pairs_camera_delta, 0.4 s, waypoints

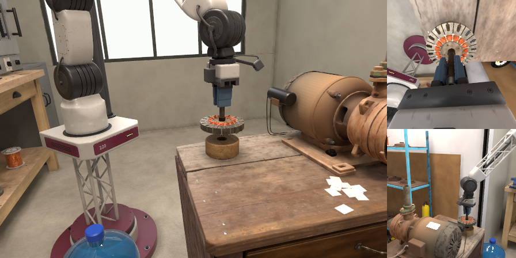R 80 -77 718, 3 94 34, 33 31 -89, 15. Camera 330, -4 -94 -34

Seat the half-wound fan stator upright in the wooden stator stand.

position x=+0 y=+15 z=+8 rotation rx=+0.0 ry=+0.0 rz=+0.1 grip=-15
